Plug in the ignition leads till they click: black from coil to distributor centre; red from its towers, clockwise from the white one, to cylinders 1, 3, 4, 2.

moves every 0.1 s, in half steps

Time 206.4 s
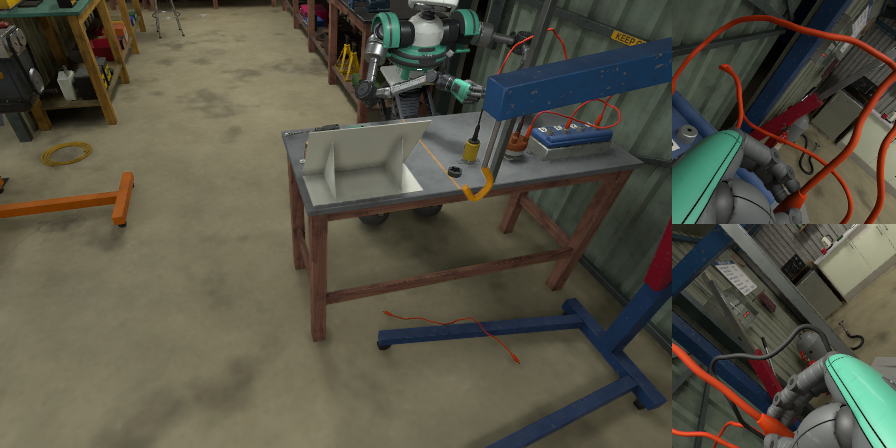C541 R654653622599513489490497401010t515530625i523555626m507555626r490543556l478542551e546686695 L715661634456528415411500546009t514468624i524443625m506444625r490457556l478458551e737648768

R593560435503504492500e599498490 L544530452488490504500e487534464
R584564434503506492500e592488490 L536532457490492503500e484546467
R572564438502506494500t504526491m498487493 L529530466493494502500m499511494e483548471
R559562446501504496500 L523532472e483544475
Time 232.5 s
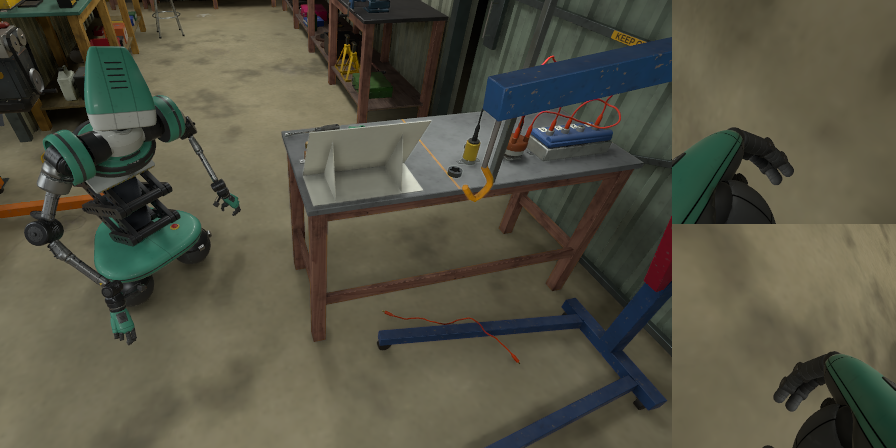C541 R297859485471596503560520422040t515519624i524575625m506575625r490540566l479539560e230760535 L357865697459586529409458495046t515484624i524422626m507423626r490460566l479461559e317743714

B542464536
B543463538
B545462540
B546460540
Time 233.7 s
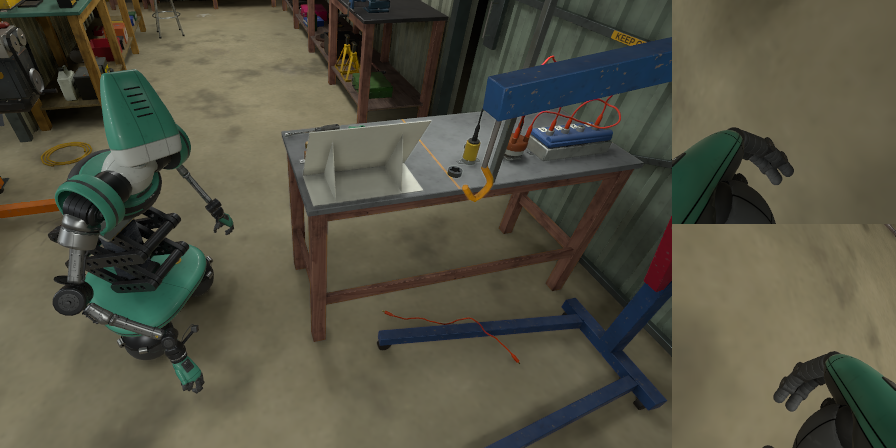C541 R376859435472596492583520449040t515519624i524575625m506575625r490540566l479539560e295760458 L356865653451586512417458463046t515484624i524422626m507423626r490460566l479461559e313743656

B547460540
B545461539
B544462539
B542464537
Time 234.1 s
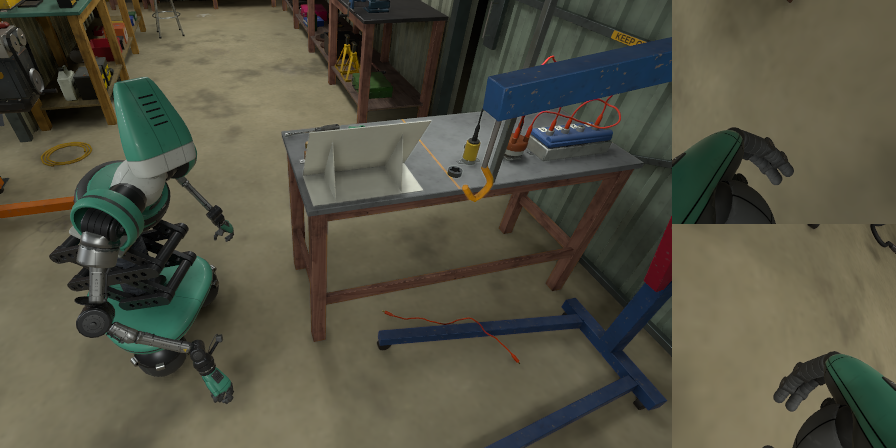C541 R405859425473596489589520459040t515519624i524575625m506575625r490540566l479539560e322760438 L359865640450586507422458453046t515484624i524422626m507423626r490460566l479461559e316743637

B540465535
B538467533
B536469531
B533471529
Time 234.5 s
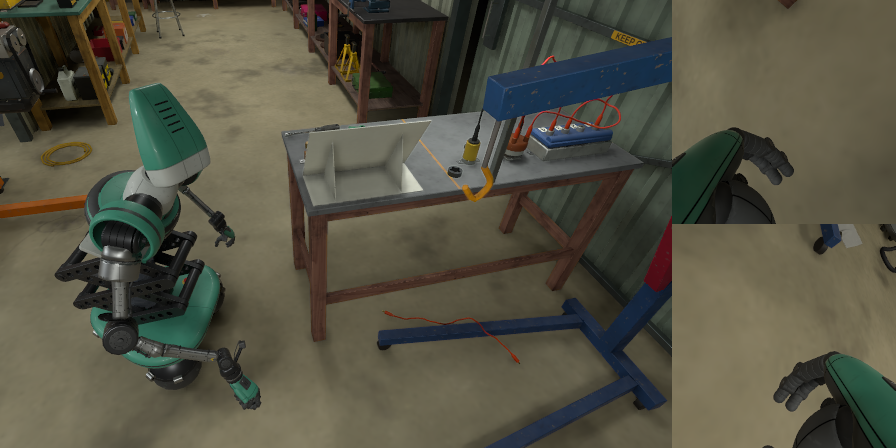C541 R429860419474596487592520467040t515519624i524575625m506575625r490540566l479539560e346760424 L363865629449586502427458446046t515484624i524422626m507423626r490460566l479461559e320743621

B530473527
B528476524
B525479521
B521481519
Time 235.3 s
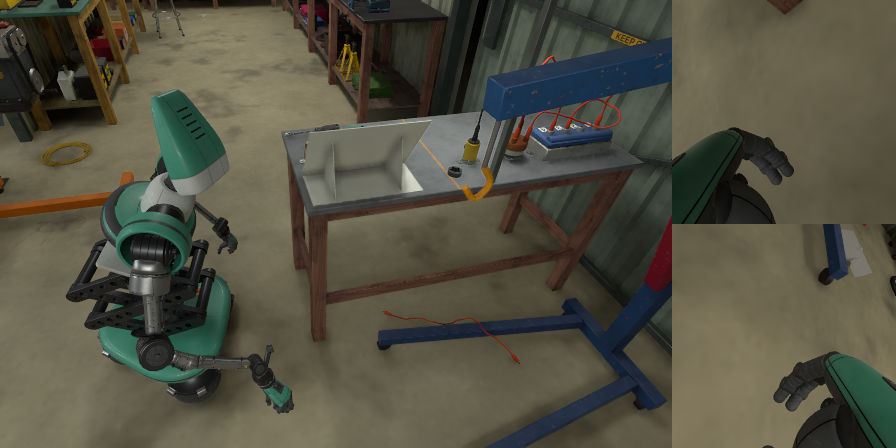C541 R456860416476596484595520477040t515519624i524575625m506575625r490540566l479539560e375760411 L369865617450586496433458438046t515484624i524422626m507423626r490460566l479461559e327743604

B505496504
B502497502
B501495504
B503491509
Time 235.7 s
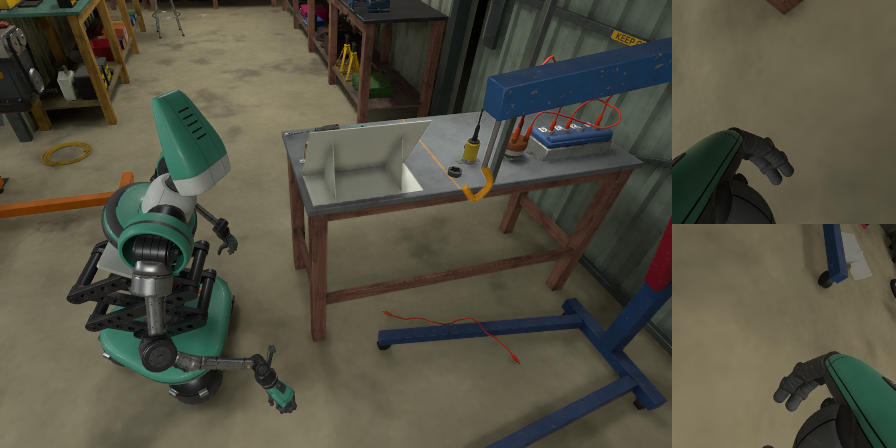C541 R458859415476596484596520479040t515519624i524575625m506575625r490540566l479539560e378760410 L368866616450586496434458438046t515484624i524422626m507423626r490460566l479461559e328743602

B506485516
B508478521
B510473526
B513468531
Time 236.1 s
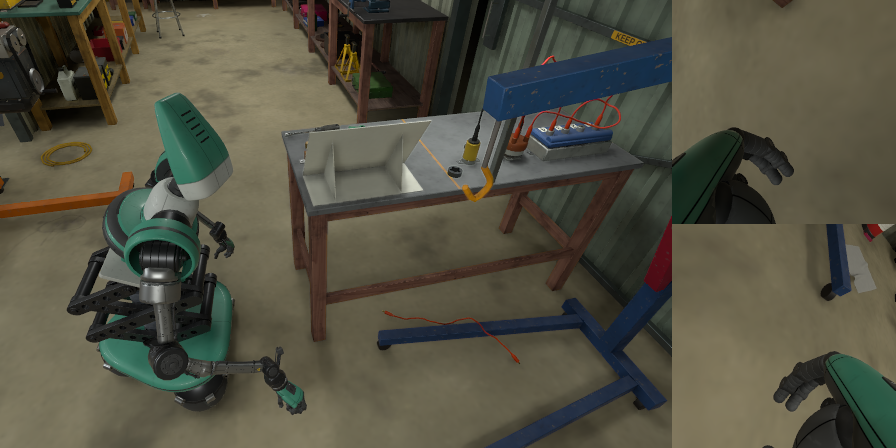C541 R468859414478596482597520485040t515519624i524575625m506575625r490540566l479539560e387760404 L365865609450586492438458433046t515484624i524422626m507423626r490460566l479461559e326743593

B515464537
B517459542
B518455546
B520450550
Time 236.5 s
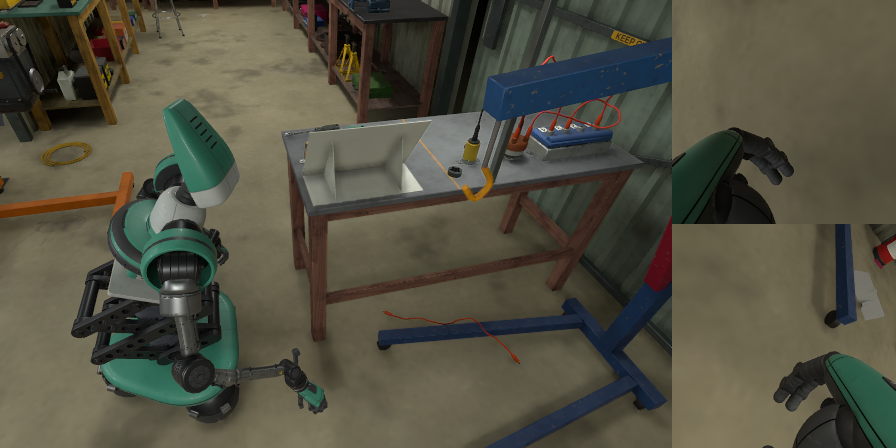C541 R487859415480596479598520497040t515519624i524575625m506575625r490540566l479539560e407760394 L361865594452586486447458426046t515484624i524422626m507423626r490460566l479461559e323743575

B522447553
B524443557
B526441560
B527438563
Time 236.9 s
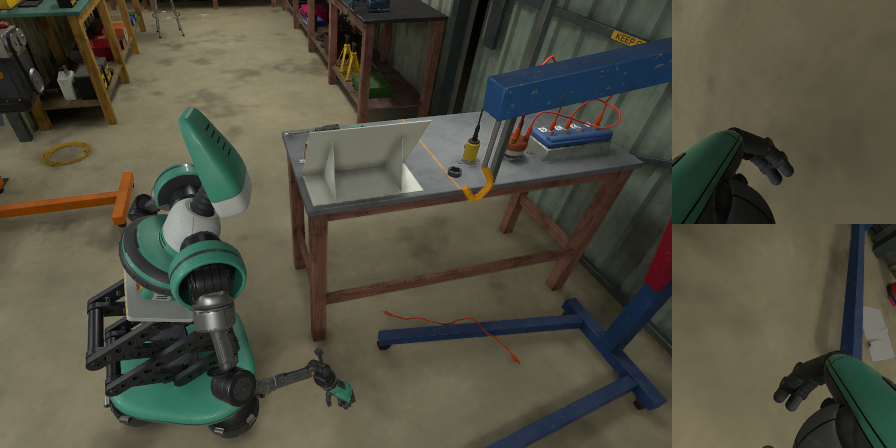C541 R513859418484596476597520514040t515519624i524575625m506575625r490540566l479539560e437760385 L358865573455586478461458418046t515484624i524422626m507423626r490460566l479461559e324743549

B528436565
B529434568
B529432569
B530431570
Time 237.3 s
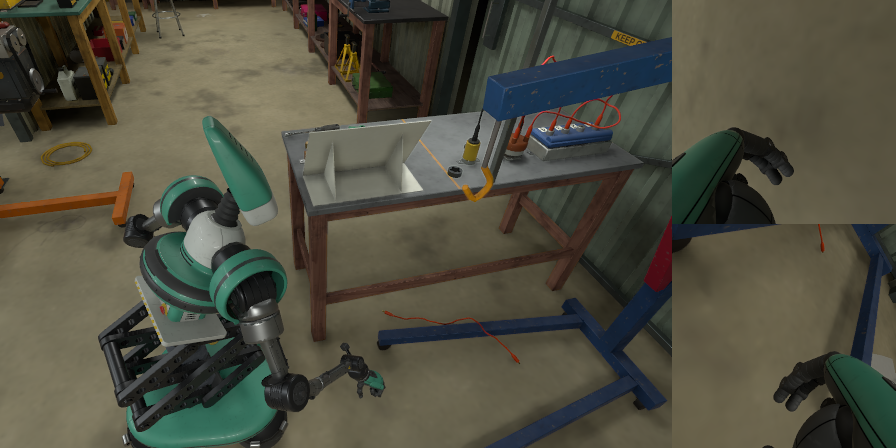C541 R542860428489596473592520533040t515519624i524575625m506575625r490540566l479539560e473760380 L358865549460586469478458412046t515484624i524422626m507423626r490460566l479461559e331743519

B530431570
B530431570
B530432570
B530432569
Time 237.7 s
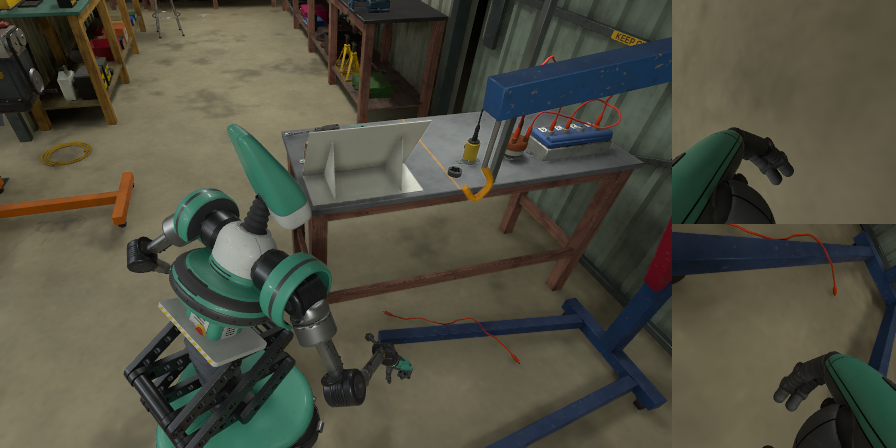C541 R569859445495596472583520552040t515519624i524575625m506575625r490540566l479539560e512760383 L364865525467586462497458409046t515484624i524422626m507423626r490460566l479461559e344743489

B529433568
B528435566
B527437564
B526440561
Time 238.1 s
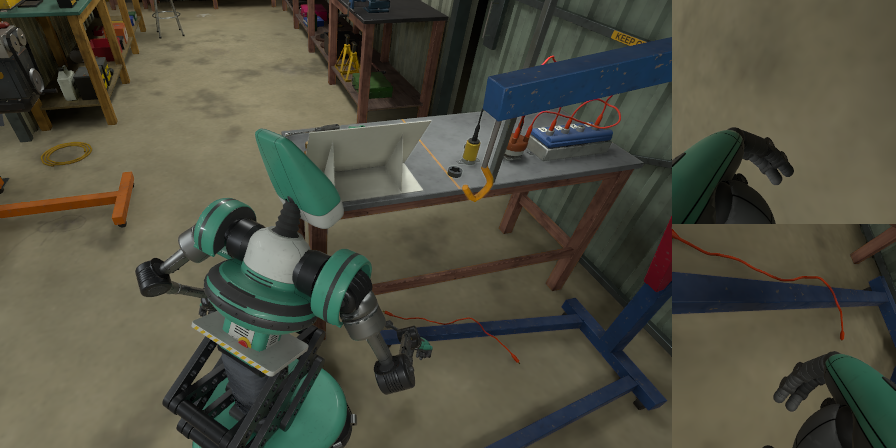C541 R591860465500596471572520567040t515519624i524575625m506575625r490540566l479539560e547760394 L375865503475586456514458410046t515484624i524422626m507423626r490460566l479461559e361743464

B525443558
B523446555
B521449552
B519453548
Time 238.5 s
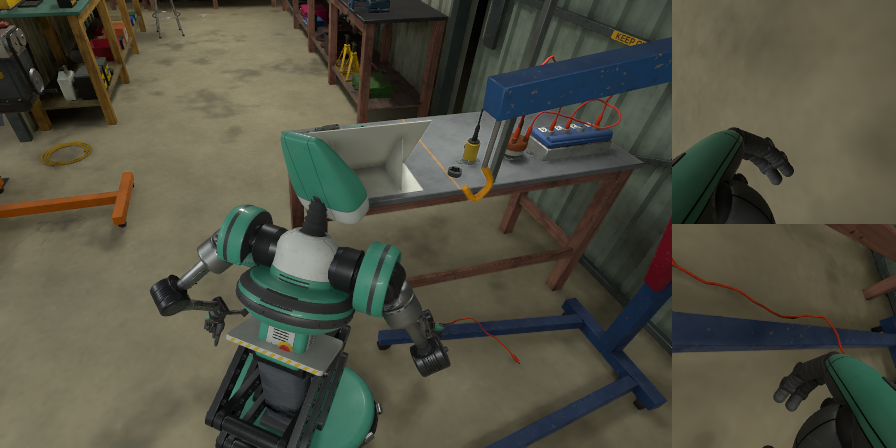C541 R606860484505596472560520578040t515519624i524575625m506575625r490540566l479539560e575760408 L386865488483586453529458414046t515484624i524422626m507423626r490460566l479461559e380743446

B517457543
B515462538
B513467533
B511472528
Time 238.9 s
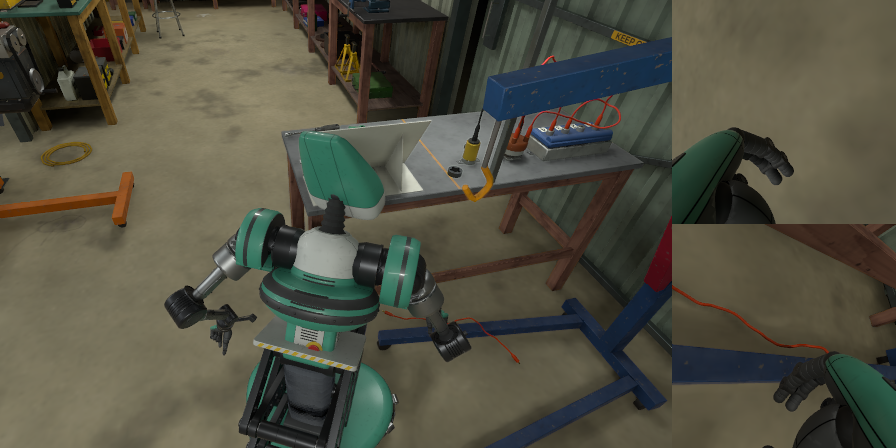C541 R614860499508596472551520584040t515519624i524575625m506575625r490540566l479539560e592760420 L395865478488586451538458417046t515484624i524422626m507423626r490460566l479461559e394743436

B509477523
B507482518
B505488512
B502493506
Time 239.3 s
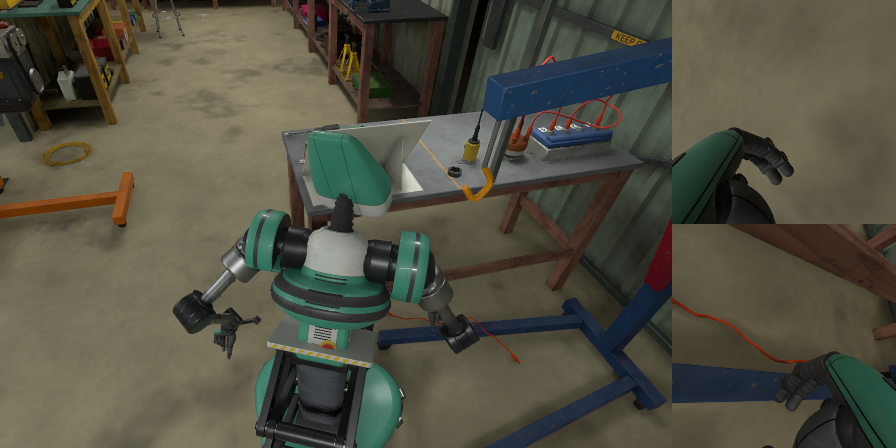C541 R617860505509596473547520586040t515519624i524575625m506575625r490540566l479539560e600760427 L399865474490586450542458419046t515484624i524422626m507423626r490460566l479461559e402743431

L500500500
hold
hold
hold
hold
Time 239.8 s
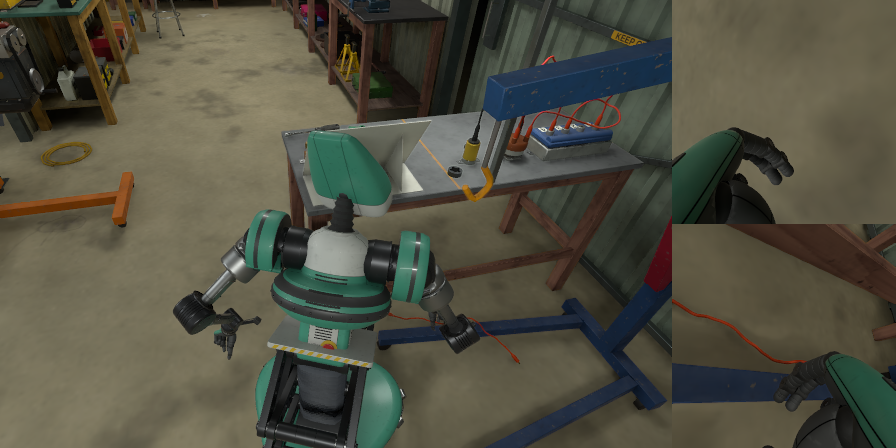C541 R617860505509596473547520586040t515519624i524575625m506575625r490540566l479539560e601760427 L399865474490586450542458419046t515484624i524422626m507423626r490460566l479461559e402743431

B501497500
B506490502
B513480504
B519469506
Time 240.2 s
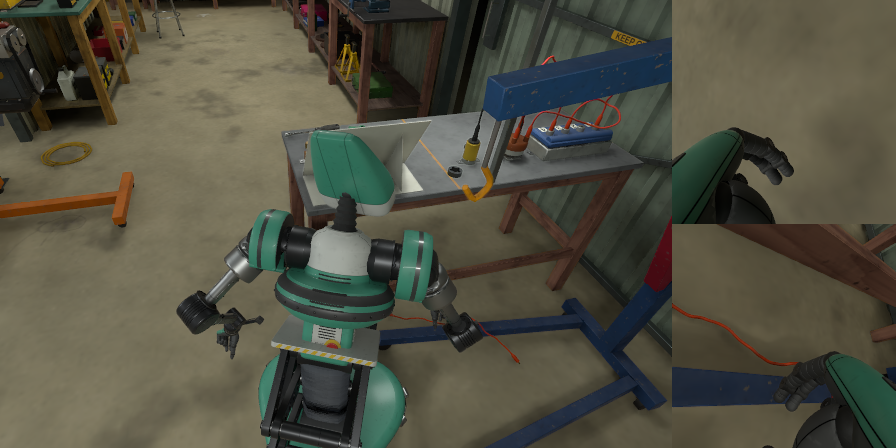C541 R621859508510596473546520586040t515519624i524575625m506575625r490540566l479539560e605760429 L403866475491586451542458419046t515484624i524422626m507423626r490460566l479461559e406743432

B524459507
B529452509
B532447510
B534445510
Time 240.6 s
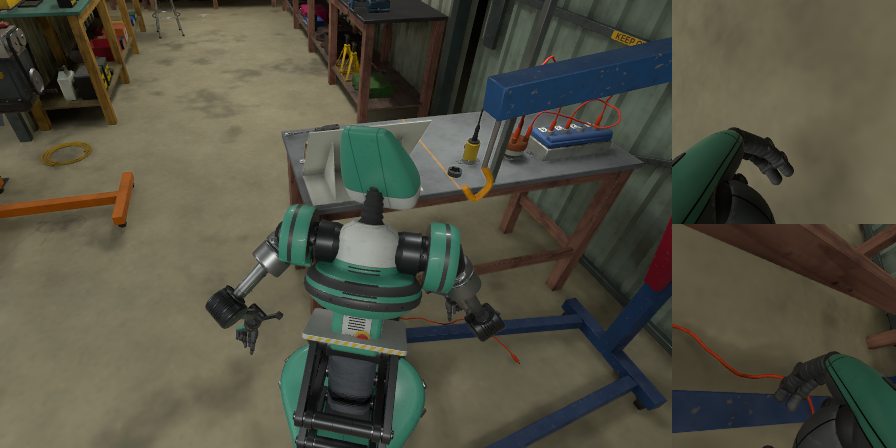C541 R640859518510596473544520587040t515519624i524575625m506575625r490540566l479539560e626760439 L424865480492586450544458421046t515484624i524422626m507423626r490460566l479461559e428743437

B534445510
B532447510
B530450509
B526457508
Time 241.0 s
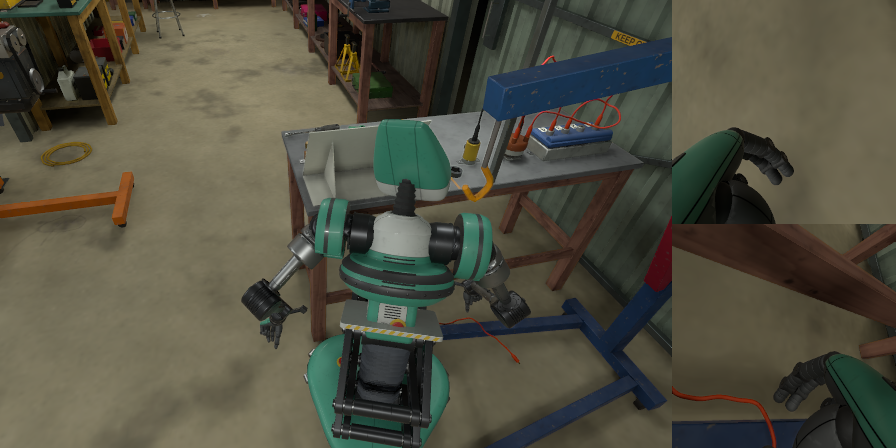C541 R662860531511596473542520589040t515519624i524575625m506575625r490540566l479539560e651760451 L447865487493586450546458422046t515484624i524422626m507423626r490460566l479461559e452743444

B521465506
B515475505
B508486503
hold
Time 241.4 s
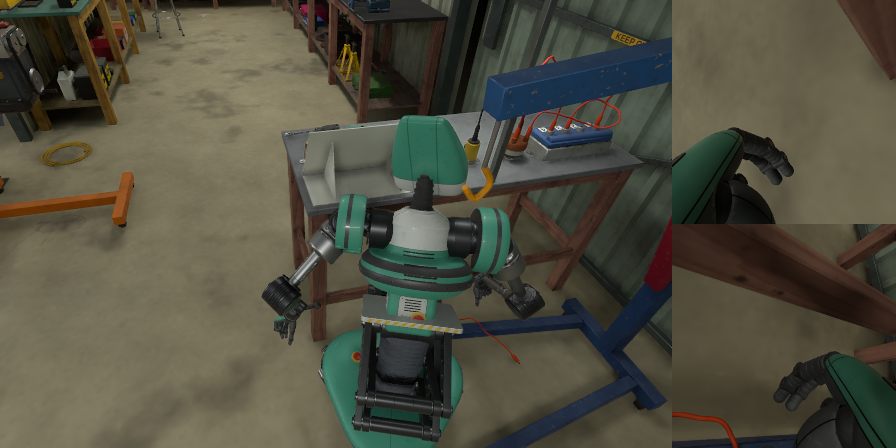C541 R673860538511596473540520589040t515519624i524575625m506575625r490540566l479539560e663760458 L459865490494586450548458423046t515484624i524422626m507423626r490460566l479461559e464743447

hold
hold
hold
hold
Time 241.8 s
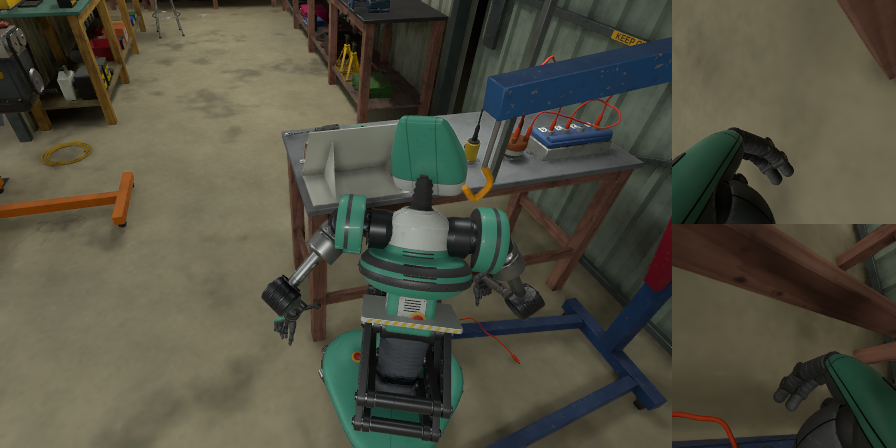C541 R673860538511596473540520589040t515519624i524575625m506575625r490540566l479539560e663760458 L458865490494586450548458423046t515484624i524422626m507423626r490460566l479461559e464743447

hold
hold
hold
R489522502498490499500t500505500i500495500m500495500
R475544504497482497500
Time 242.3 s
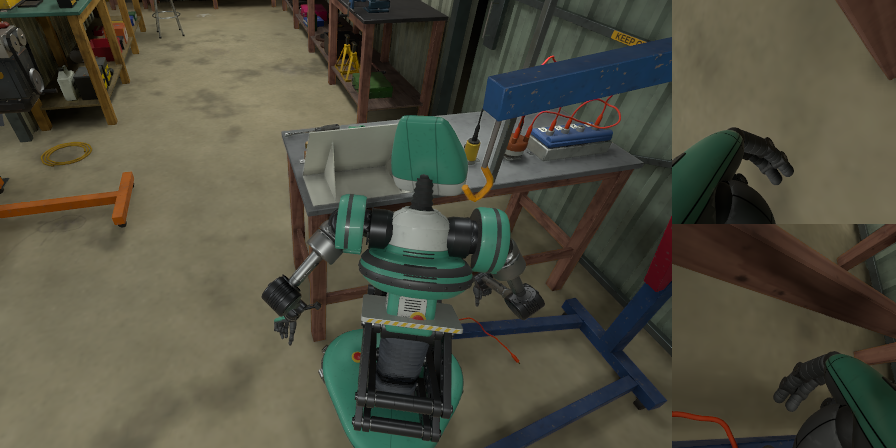C541 R672861538512596473538520590038t515520624i524573625m506573625r490540566l479539560e662761459 L458865490494586450548458423046t515484624i524422626m507423626r490460566l479461559e464743447

R466562505497474497500i500495500m500495500
R464568506497470497500t500503500i500495500m500496500
R466568505495472496500t500503500m500497500
R471562503495474496500i500498500
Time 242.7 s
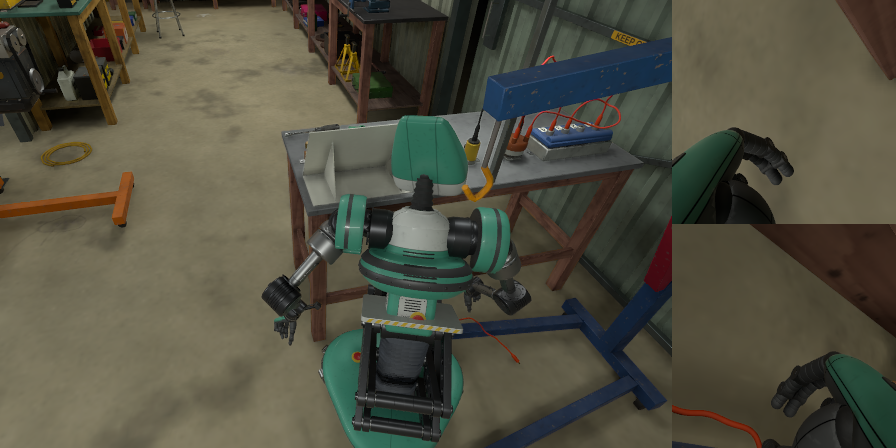C541 R666875539520594473520523595027t515525624i524567625m506567625r490540566l479539560e655765467 L458865490494586450548458423046t515484624i524422626m507423626r490460566l479461559e464743447

R484554499497480497500t500502500i500498500m500498500
R496544494498486499500t500510498i499494499m500495499r500500498l500500498
R499526496500492500500t499500500i500499500m500499500r500500501l499500500
Rt500498500i500502500m500502500r500500501l500500501
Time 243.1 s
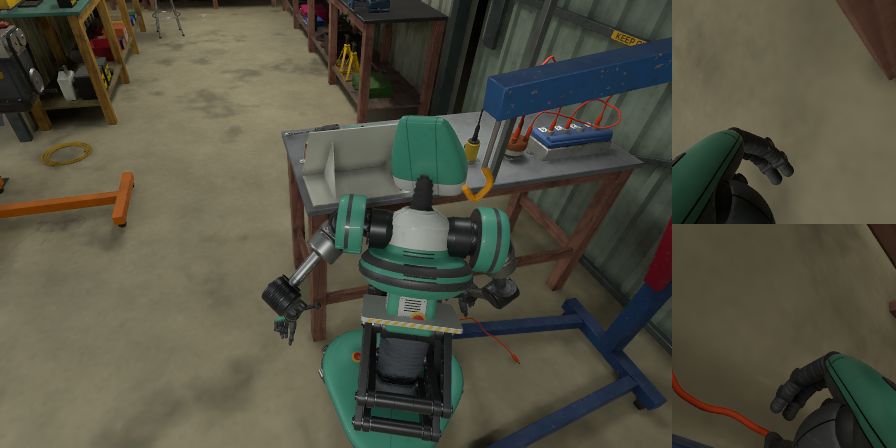C541 R664884538524593474509525596017t515531623i523563625m506564625r490540565l479539559e650767474 L458865490494586450548458423046t515484624i524422626m507423626r490460566l479461559e464743447

Rt500496501l500500501
hold
hold
hold
R503510497
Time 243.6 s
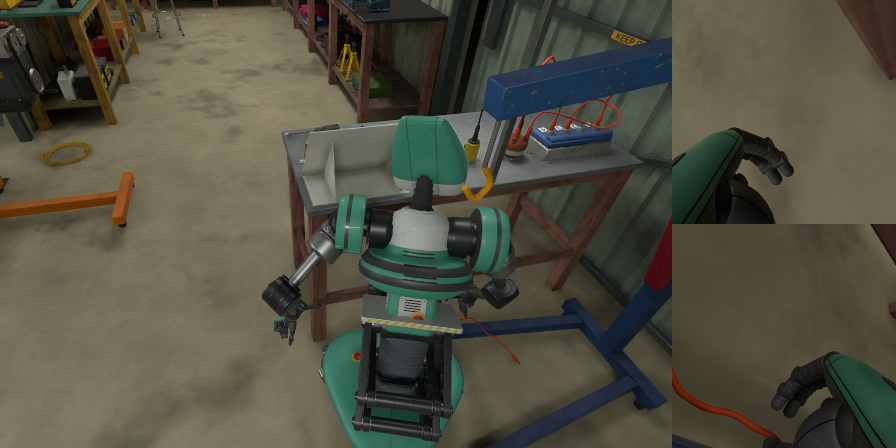C541 R664885538524594474509524597024t515527624i523566625m506567625r490540566l479539560e650767474 L458865490494586450548458423046t515484624i524422626m507423626r490460566l479461559e464743447

R506522494
R508526494
R506526494
R508526496
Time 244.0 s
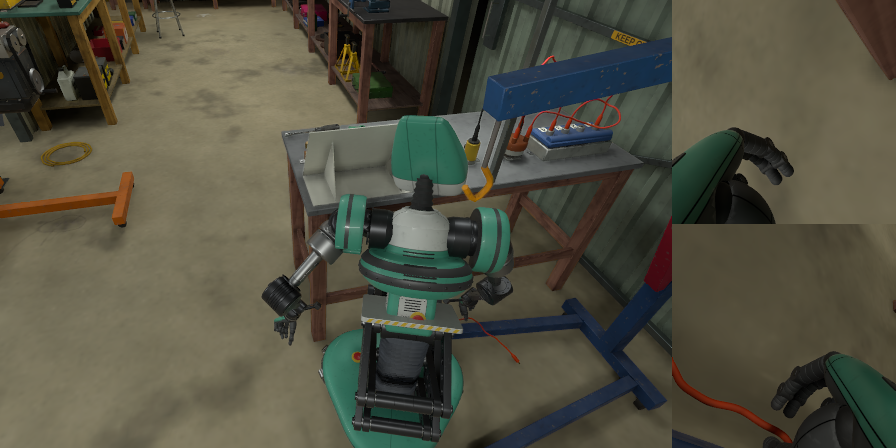C541 R665890537524594474509524597024t515527624i523566625m506567625r490540566l479539560e646768480 L458865490494586450548458423046t515484624i524422626m507423626r490460566l479461559e464743447

R504524495
R501512496
hold
R501500498
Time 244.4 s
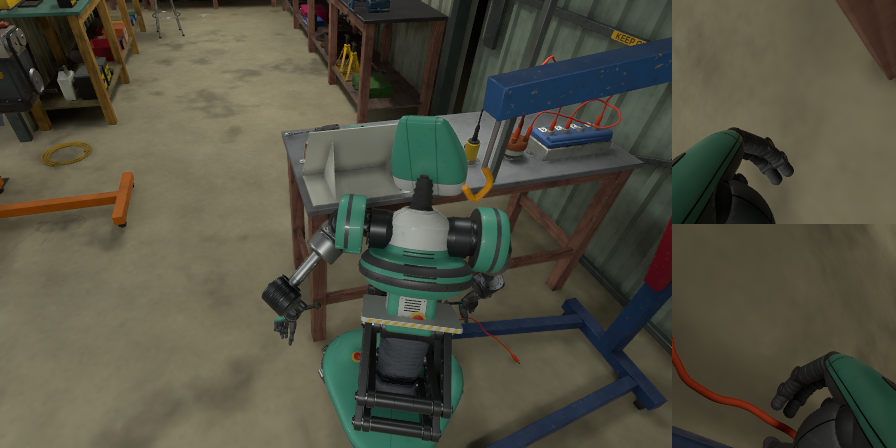C541 R666893536524594474509524597024t515527624i523566625m506567625r490540566l479539560e641768486 L458865490494586450548458423046t515484624i524422626m507423626r490460566l479461559e464743447

hold
hold
Rt500502500i500498500m500498500
Rt500505500i500496500m500496500
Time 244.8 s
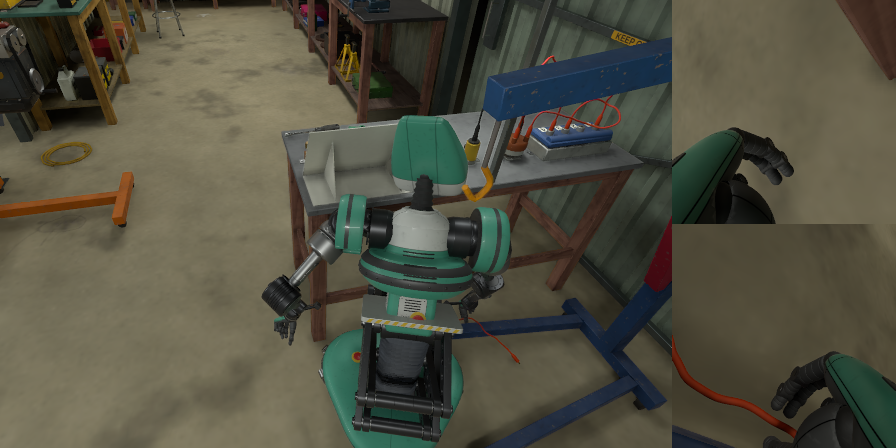C541 R666893536524594474509524597022t515528624i523565625m506566625r490540566l479539560e641768486 L458865490494586450548458423046t515484624i524422626m507423626r490460566l479461559e464743447

Ri500496500m500496500
Rt500504500i500495500m500496500
Rt500503500i500495500m500496500
Rt500503500i500495500m500496500
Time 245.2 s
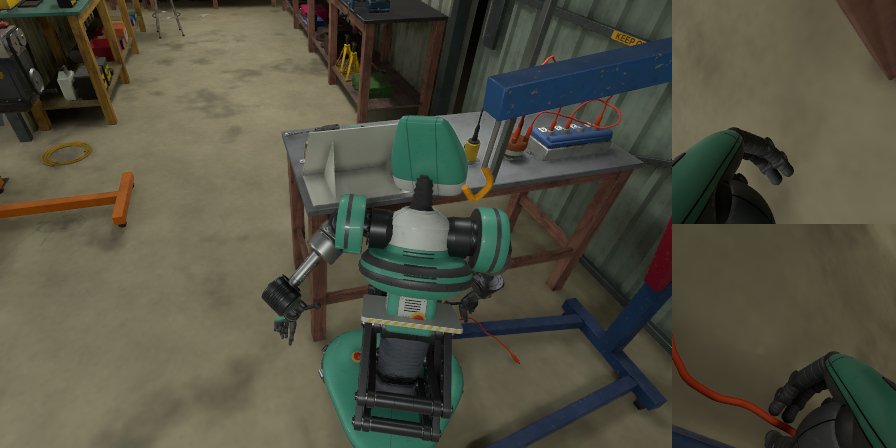C541 R666893536524594474509524597011t515533624i523559625m506560625r490540566l479539560e641768486 L458865490494586450548458423046t515484624i524422626m507423626r490460566l479461559e464743447

Rt500504500i500495500m500496500
Rt500504500i500495500m500496500
Rt500504500i500495500m500496500
Rt500504500i500495500m500495500
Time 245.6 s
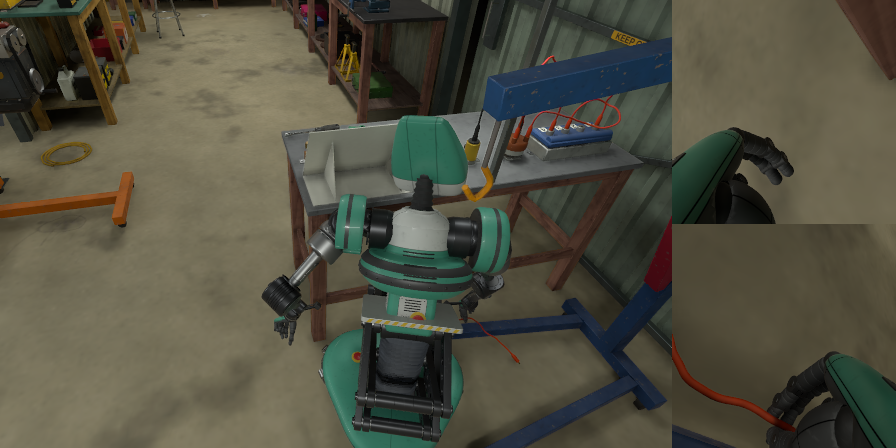C541 R666893536524594474509524597003t515537625i524554626m506555625r490540566l479539560e641768486 L458865490494586450548458423046t515484624i524422626m507423626r490460566l479461559e464743447

Rt500505500i500494499m500495500
Rt500506499i500493498m500495500
Rt500502499m500494499
Ri499498499m499492499
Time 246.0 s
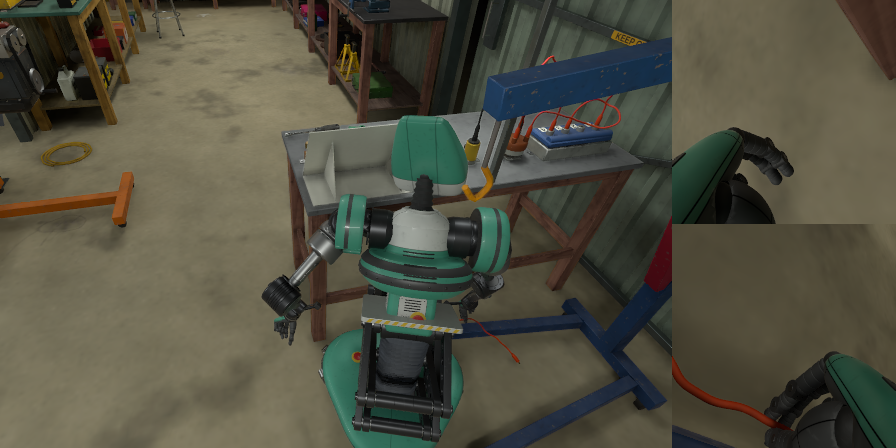C541 R666893536524594474509524597002t516534625i525551626m507553627r490540566l479539560e641768486 L458865490494586450548458423046t515484624i524422626m507423626r490460566l479461559e464743447

Rt500512496i497495498m499495497r500500499l500500499
Rt501521494i497492497m499493495r500500497l500500497
Rt502527490i496489495m499490493l501500497
Rm499490494r500500497
